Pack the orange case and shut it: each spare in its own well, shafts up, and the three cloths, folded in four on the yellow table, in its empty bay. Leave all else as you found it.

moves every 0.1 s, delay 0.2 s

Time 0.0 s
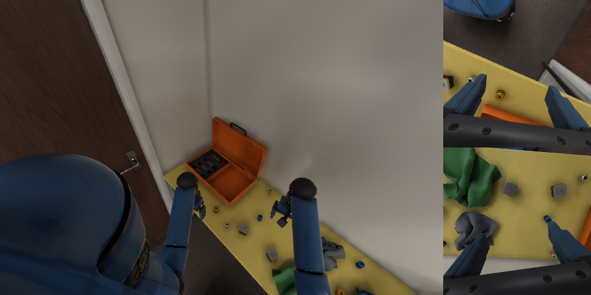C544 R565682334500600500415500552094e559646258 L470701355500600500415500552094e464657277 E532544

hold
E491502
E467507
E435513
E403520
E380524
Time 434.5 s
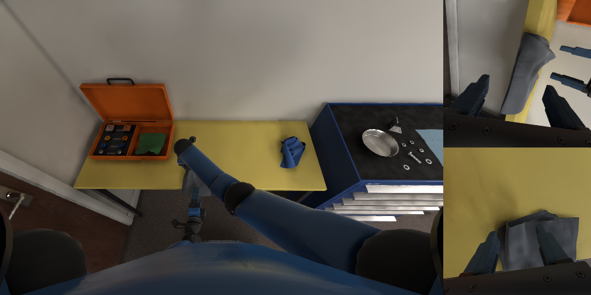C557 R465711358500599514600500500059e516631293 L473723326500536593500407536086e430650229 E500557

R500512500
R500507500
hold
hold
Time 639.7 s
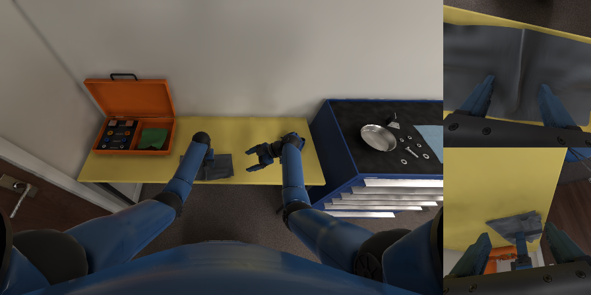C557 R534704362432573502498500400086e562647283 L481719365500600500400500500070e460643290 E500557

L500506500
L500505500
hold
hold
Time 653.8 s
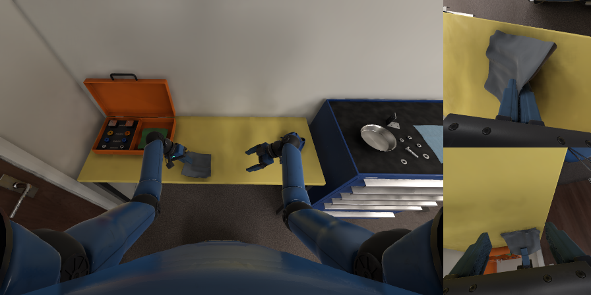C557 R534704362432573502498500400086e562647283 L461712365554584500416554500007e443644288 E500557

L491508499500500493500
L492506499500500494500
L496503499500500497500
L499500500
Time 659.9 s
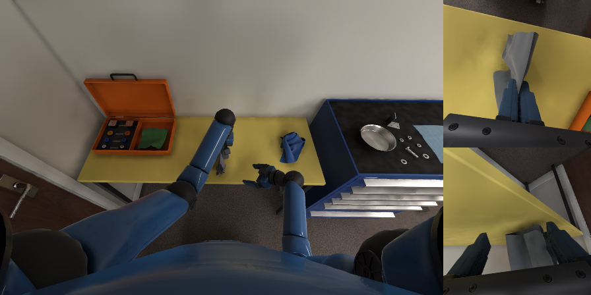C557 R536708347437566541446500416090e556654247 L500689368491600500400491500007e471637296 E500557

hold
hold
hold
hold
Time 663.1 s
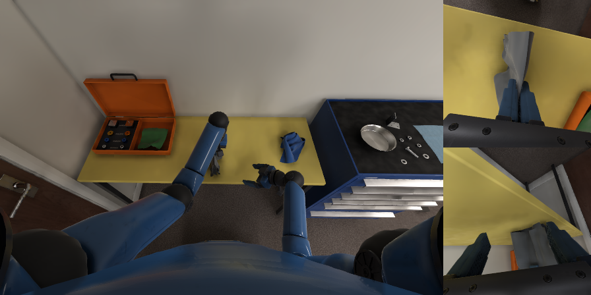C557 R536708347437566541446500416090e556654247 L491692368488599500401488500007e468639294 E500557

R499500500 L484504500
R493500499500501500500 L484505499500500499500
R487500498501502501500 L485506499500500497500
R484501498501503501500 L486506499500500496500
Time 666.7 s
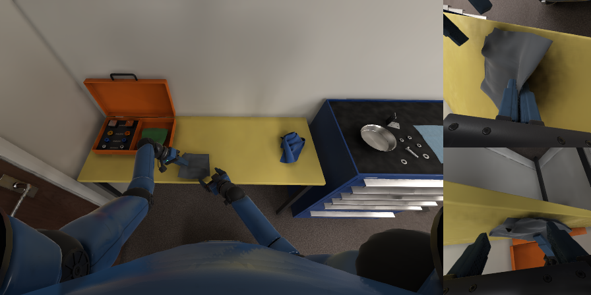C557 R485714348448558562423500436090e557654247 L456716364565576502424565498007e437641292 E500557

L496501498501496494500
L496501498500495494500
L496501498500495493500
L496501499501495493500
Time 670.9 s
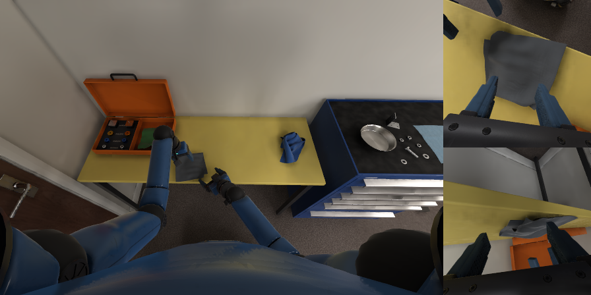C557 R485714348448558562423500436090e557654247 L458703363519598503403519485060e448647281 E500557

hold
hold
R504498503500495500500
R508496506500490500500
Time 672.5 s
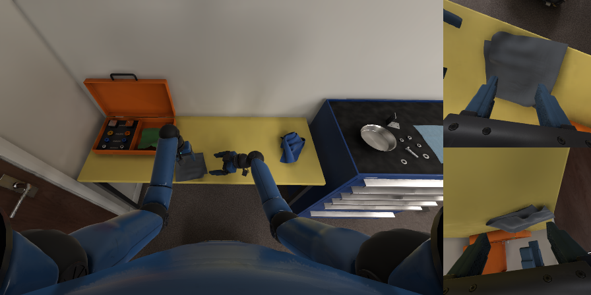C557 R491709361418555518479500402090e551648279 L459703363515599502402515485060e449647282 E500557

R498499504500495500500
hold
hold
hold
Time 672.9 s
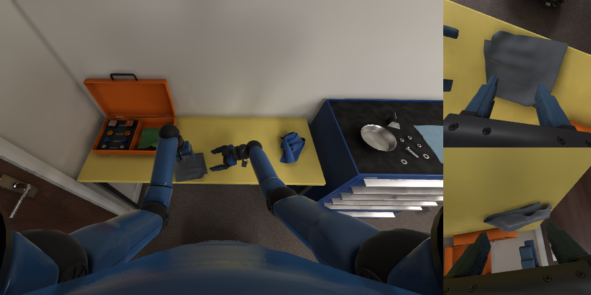C557 R489708365416554502497500400090e550641293 L459703363515599502402515485060e449647282 E500557

R506500496 L500501500500496500500
R512500493 L499502500499491501497
R516500490500501500500 L499502500499488501500
R519500488500501499500 L500503500499485501500
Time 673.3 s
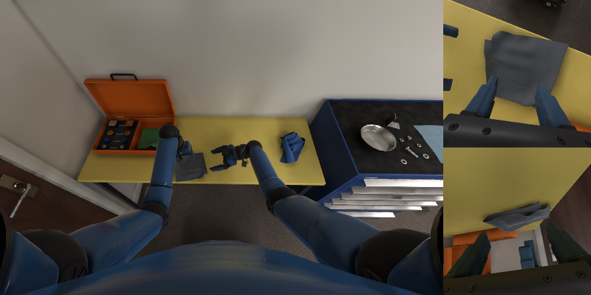C557 R490708365416554502498500400090e550642293 L459704363515599503403515483060e449647282 E500557

R520500486500501499500 L499503500499484502500
R520500487 L499503501498483502500
R520501487500501500500 L499504501498483502500
R520501487500501499500 L499504501499483502500
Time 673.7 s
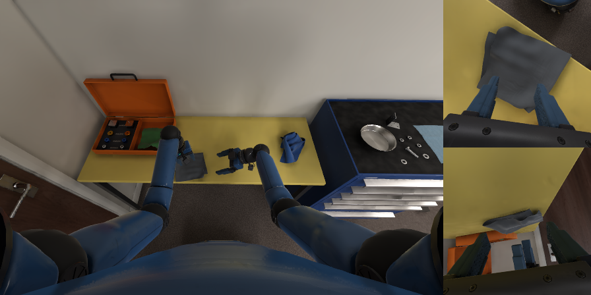C557 R498708360417555503496500400090e553646284 L459705363512599503408512462057e450647282 E500557

R520501487500501499500 L499504500499483501500
R520500487500501500500 L499503500498483501497
R520500487500501500500 L499503500498483502500
R519500488500501499500 L499503500499483502500
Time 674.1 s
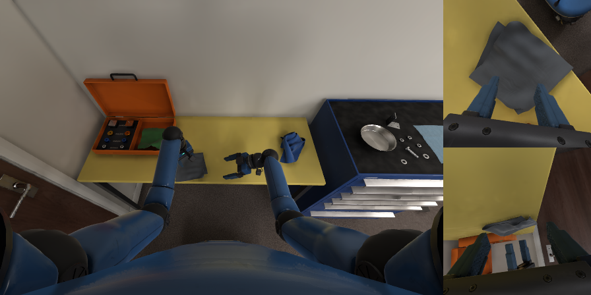C557 R506709355417556504495500400090e556649276 L459707364509600504419509441057e450647282 E500557

R515500491 L499504500499483502500
R510500493 L499504500498484502497
R505500496 L499503500498484502500
L499503500499483502500
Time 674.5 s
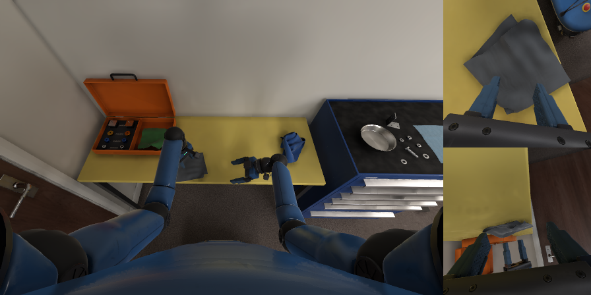C557 R515709349418557506493500400090e558651270 L458708364505600503440505420054e451647283 E500557

L499504500499483502500
L499504500499484501500
L499504500499486501500
L499505500499487501500
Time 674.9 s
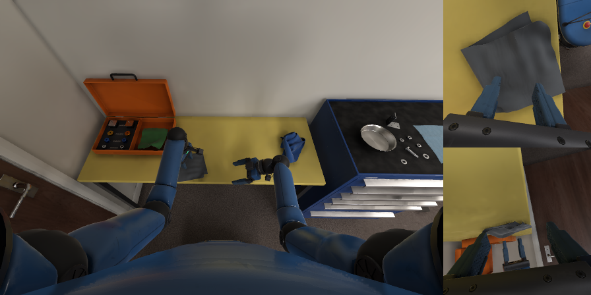C557 R517709348418556505493500400090e558651269 L458710364501600501463501407051e451646284 E500557

L500505500500488500500
L500506500500489500500
L500507499500489500500
L500506500500489500500
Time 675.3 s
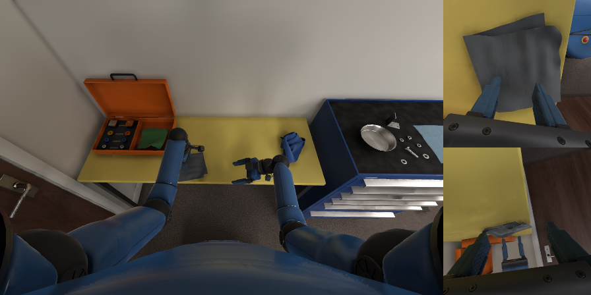C557 R517709348418556505493500400090e558651269 L457712364500600500481500402051e451646285 E500557

L500507500500489500500
L500506500500489500500
L500505500500490500500
L500504500501492500500
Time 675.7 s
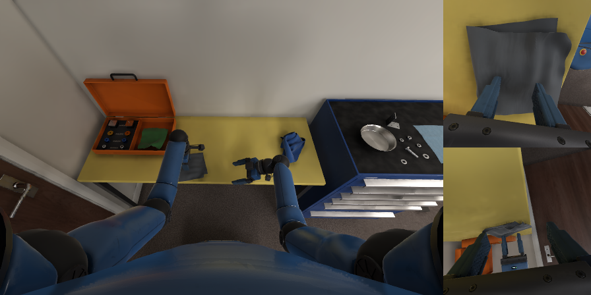C557 R517709348418556505493500400090e558651269 L457716364500600500500500400051e451646285 E500557

L500502500
L500501499500499500497
hold
hold
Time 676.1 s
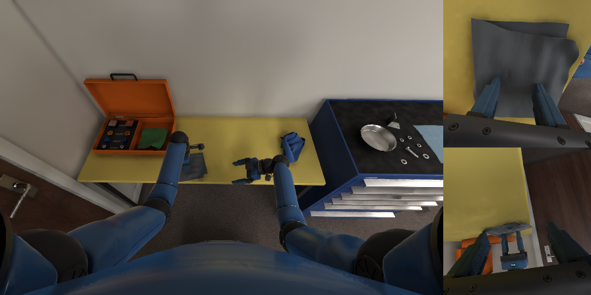C557 R517709348418556505493500400090e558651269 L457718364500600501512501401051e451646285 E500557

L500499500500500500509
hold
hold
hold
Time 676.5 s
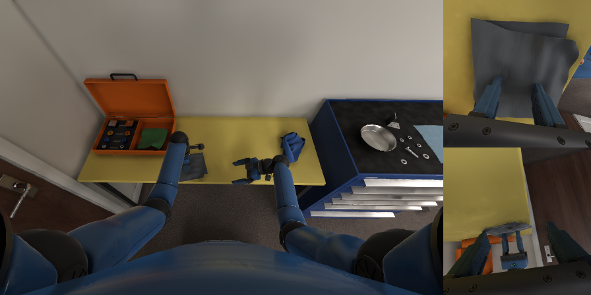C557 R517709348418556505493500400090e558651269 L457718364500600500512500401048e451646285 E500557

hold
L500504500
L500508500
L500509500
L500508500
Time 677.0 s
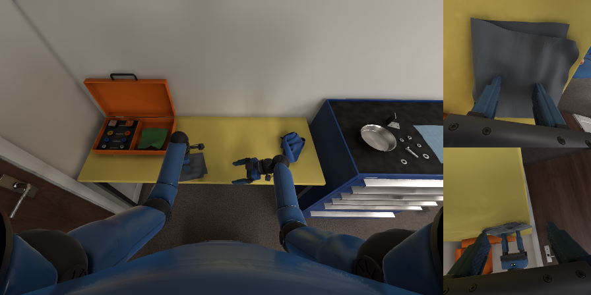C557 R517709348418556505493500400090e558651269 L457718364500600500512500401050e451646285 E500557

L500505500
hold
hold
hold
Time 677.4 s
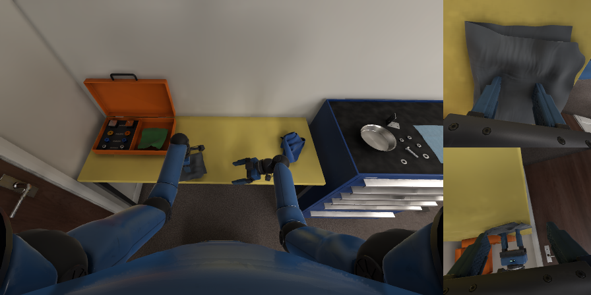C557 R517709348418556505493500400090e558651269 L457721364500600501512501401050e451645286 E500557

R500500501
hold
L500502499500501500500
L500502498500506500500
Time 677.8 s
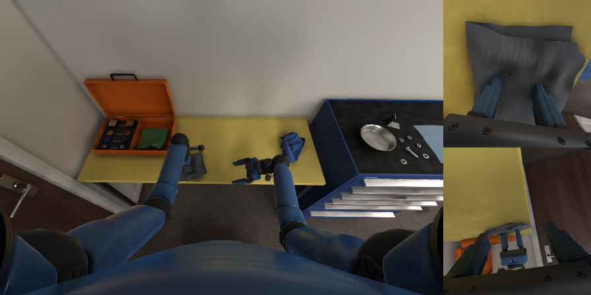C557 R517709349418556505493500400090e558651270 L457721364500600501512501401050e451645286 E500557

L500502497499511500500
L500502496499514500500
L500502496499515500500
L501502495500516500500
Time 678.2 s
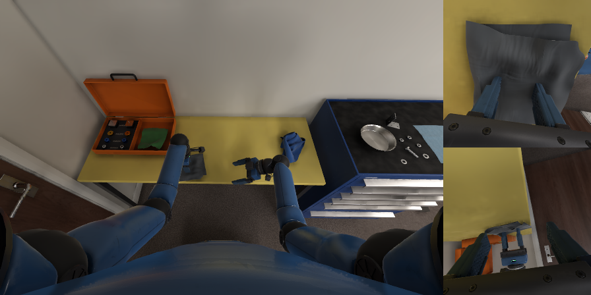C557 R517709348418556505493500400090e558651269 L457721364500600501501501400050e451646285 E500557

L501502495500516500500
L500502495499516500500
L500502495499516500500
L500502495500516500500
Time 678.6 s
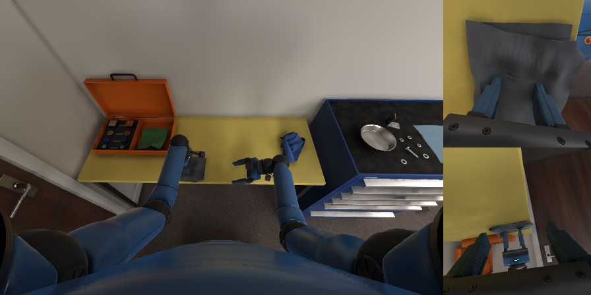C557 R517709348418556505493500400090e558651270 L458721362500600501480501402050e451646284 E500557

L501502495500515500500
L501502495500515500500
L500502495499516500500
L500502495499516500500
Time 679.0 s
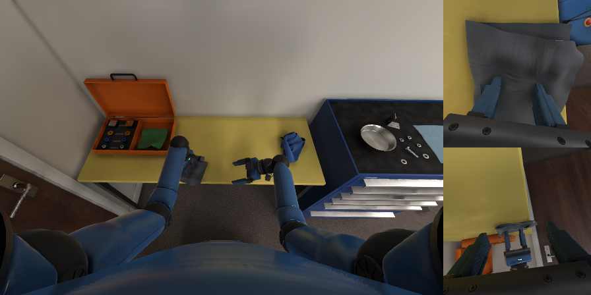C557 R517709348418556505493500400090e558651269 L458721361500600501455501411050e451647282 E500557

L500502495500516500500
L501502495500516500500
L501502495499516500500
L500502494499515500500
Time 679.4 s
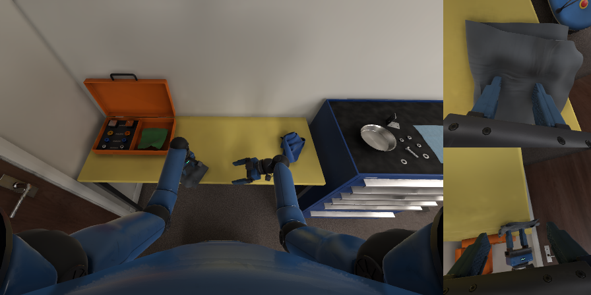C557 R517709348418556505493500400090e558651269 L458721359501600501435501424050e451648281 E500557

L500502494500515500500
L500502494500516500500
L501502493500516500500
L501502493500516500500
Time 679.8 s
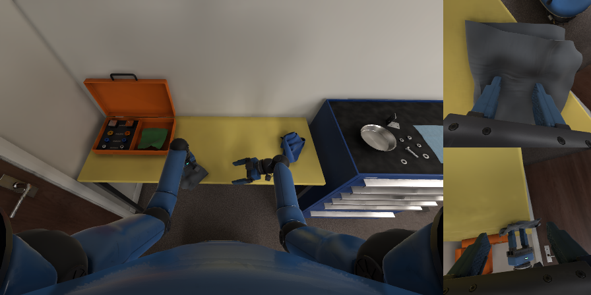C557 R517709348418556505493500400090e558651269 L458721357501600500419501441050e451648279 E500557

L500502493500516500500
L500502493499516500500
L501502493499515500500
L501502493500515500500
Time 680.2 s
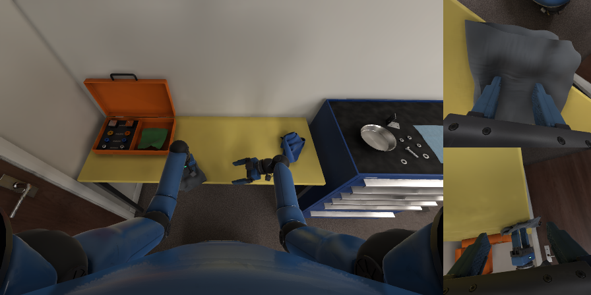C557 R517709348418556505493500400090e558651269 L458721355501600501409501459050e451649276 E500557

L500502493500516500500
L500502491500515500500
L501502489499513500500
L501502487499511501500
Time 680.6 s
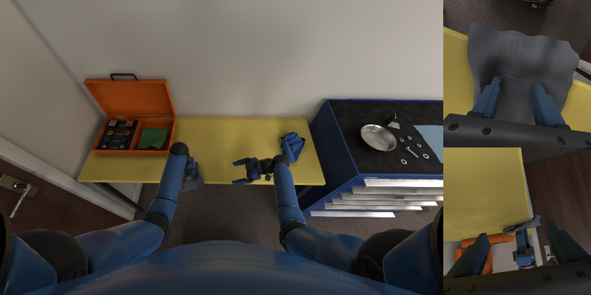C557 R517709348418556505493500400090e558651269 L459721352501600500401501484050e451650274 E500557

L501502486500509500500
L501502490500506500500
hold
hold
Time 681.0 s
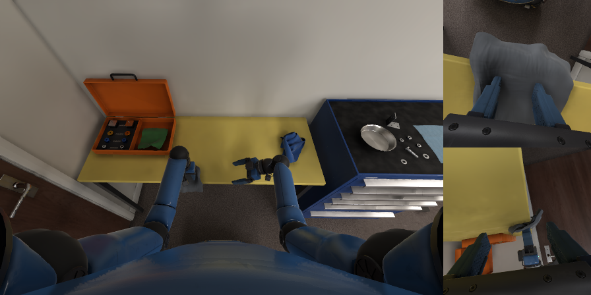C557 R517709348418556505493500400090e558651269 L459721347500600500400500499050e451651269 E500557

hold
hold
hold
hold
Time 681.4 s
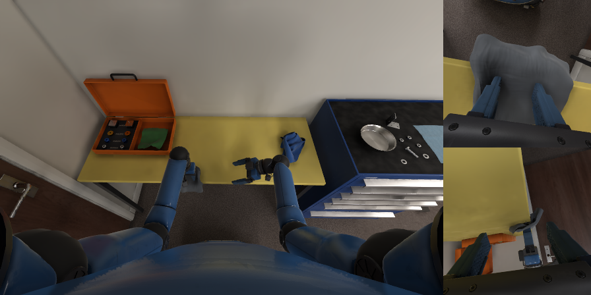C557 R517709348418556505493500400090e558651269 L459721347500600500400500500050e451651268 E500557

hold
hold
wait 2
L500502504
L500502510
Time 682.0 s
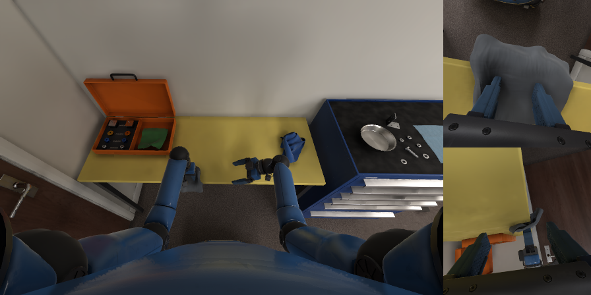C557 R517709348418556505493500400090e558651269 L459721347500600500400500500050e451651268 E500557

L501502514
L501502515
L500502515
L500502515
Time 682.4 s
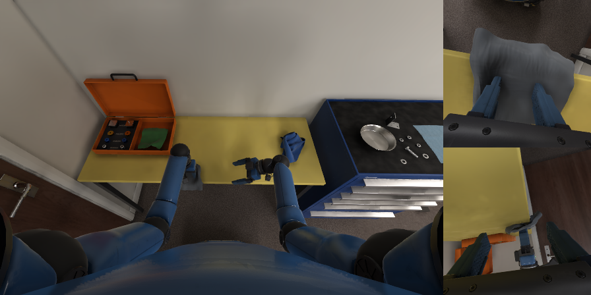C557 R517709349418556505493500400090e558651270 L460721352500600500400500500050e451650273 E500557

L501502514
L501502514
L500502515
L500502515
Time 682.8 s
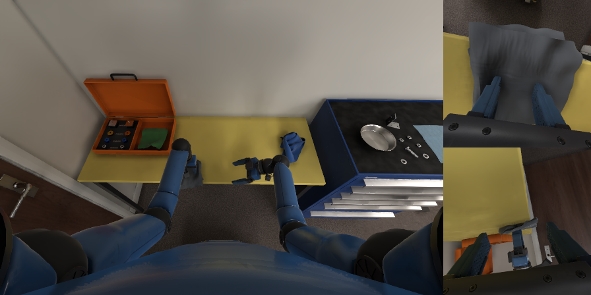C557 R517709349418556505493500400090e558651270 L460721358500600500400500500050e452648279 E500557

L500502515
L500502515
L500502514
L501502514
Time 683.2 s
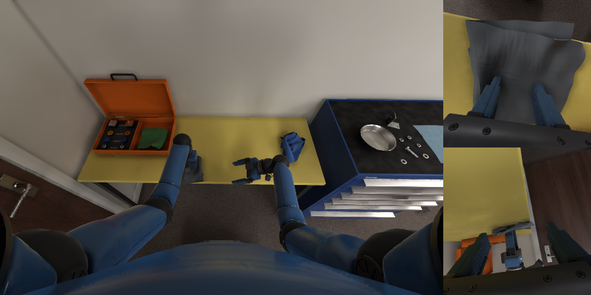C557 R517709349418556505493500400090e558651270 L460721364500600500400500500050e452645286 E500557

L501502515
L500502514
L500502513
L500502512
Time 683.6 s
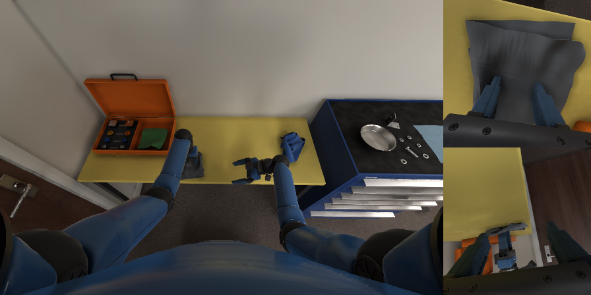C557 R517709349418556505493500400090e558651270 L460721371500600500400500500050e453642293 E500557

L500502507
hold
hold
hold
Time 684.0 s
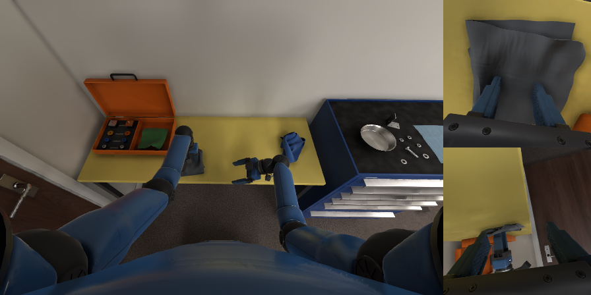C557 R517709349418556505493500400090e558651270 L461721374500600500400500500050e453638299 E500557

R500500501 L500502501500501500500
R501500506 L501502503500507500500
R503500511 L503502504500513500500
R504500513 L504502505500516500500
R503500512 L504502505500517500500
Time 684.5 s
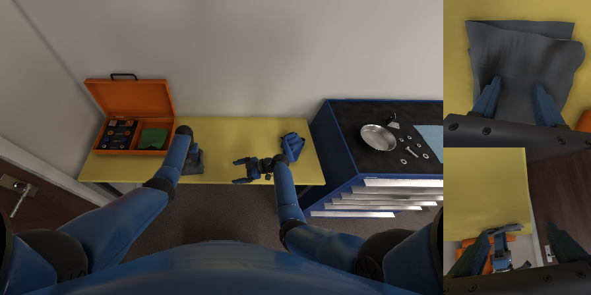C557 R517709350418556505493500400090e558651271 L461721375500600500400500508050e454638300 E500557

R503500513 L504502505500517500500
R504500512 L504502505500517500500
R504500512 L504502505500517500500
R503500512 L504502505500518500500
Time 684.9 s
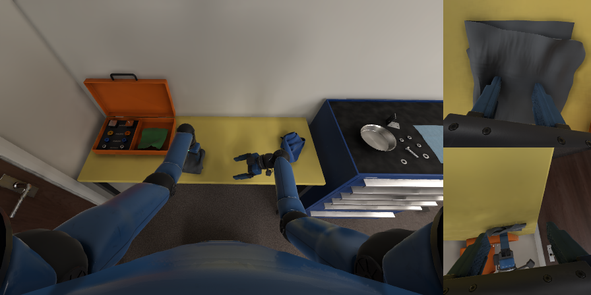C557 R519709356418556505493500400090e559649277 L463721378500600500405500533050e454635303 E500557

R503500513 L504502504500518500500
R503500513500501500500 L505502503500517500500
R503500512 L506502502500517500500
R504500512 L506502501500518500500
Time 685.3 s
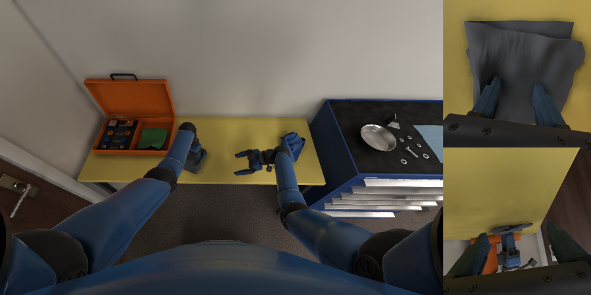C557 R520709360418556505493500400090e560647283 L464721379500600500415500553050e455633306 E500557

R504500512 L506502500500518500500
R503500511 L506502500500517500500
R501500507 L507502500500517500500
R500500502 L507502500500517500500
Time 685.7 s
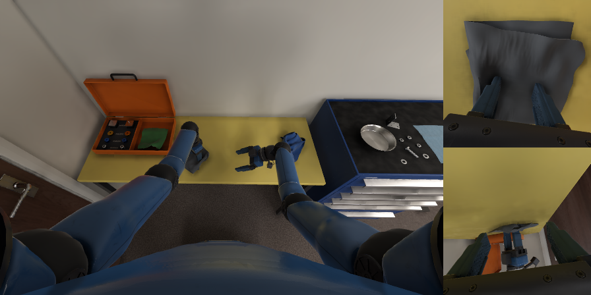C557 R522709366417556506493500400090e561644289 L467721380500600500435500576050e457631308 E500557

L506502499500518500500
L506502499500518500500
L507502499500517500500
L507502499500517500500
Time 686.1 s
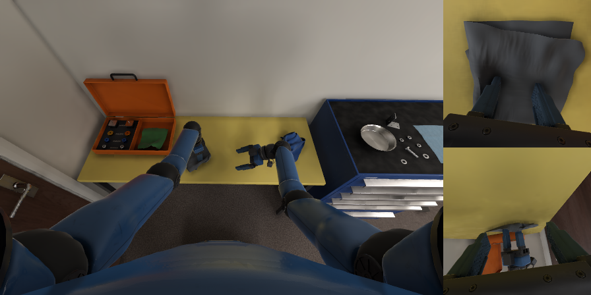C557 R522709367418556506493500400090e562643291 L470721381500600500457500590050e458630308 E500557

L506502500500517500500
L506502500500517500500
L506502499500518500500
L506502498500518500500
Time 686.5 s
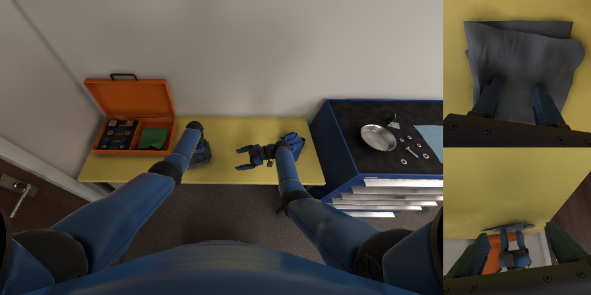C557 R522709367418556506493500400090e562643291 L472721381500600500478500598050e459629309 E500557

L506502497500517500500
L506502496500517500500
L505502496500518500500
L505502496500518500500
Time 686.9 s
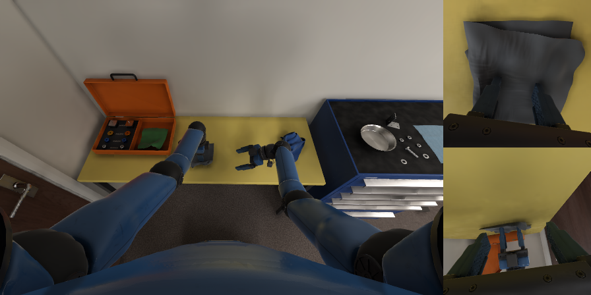C557 R522709367418556506493500400090e562643291 L475721380500600500507500600050e461629309 E500557

L505502495500517500500
L505502494500517500500
L505502494500518500500
L505502495500518500500
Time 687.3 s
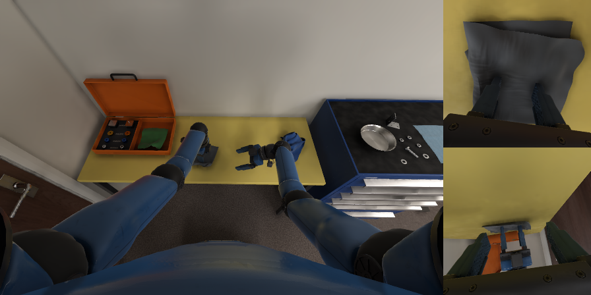C557 R522709367418556506493500400090e562643291 L477721379500600500533500594050e461630307 E500557

L505502495499517500500
L505502495499517500500
L505502495500517500500
L505502494500517500500
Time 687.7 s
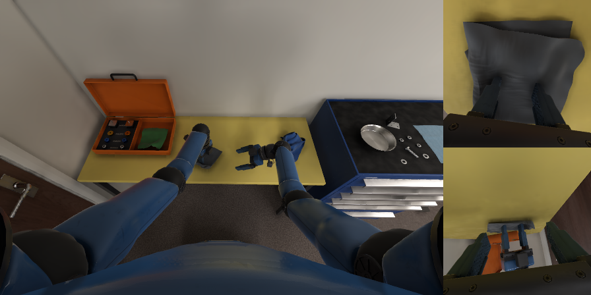C557 R522709367418556506493500400090e562643291 L479721377500600500557500582050e462632306 E500557

L505502493500518500500
L504502493500518500500
L503502492500517500500
L503502490500517500500
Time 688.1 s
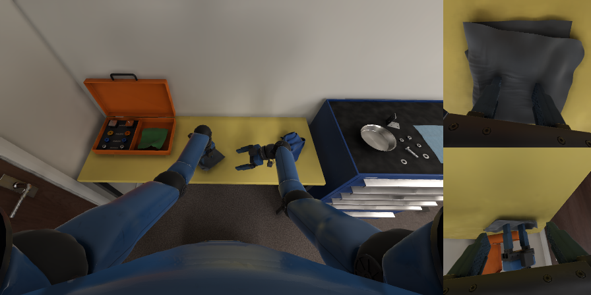C557 R522709367418556506493500400090e562643291 L481721375500600500574500567050e463634303 E500557

L502502489499518500500
L501502487499518500500
L501502486500517500500
L501502485500517500500
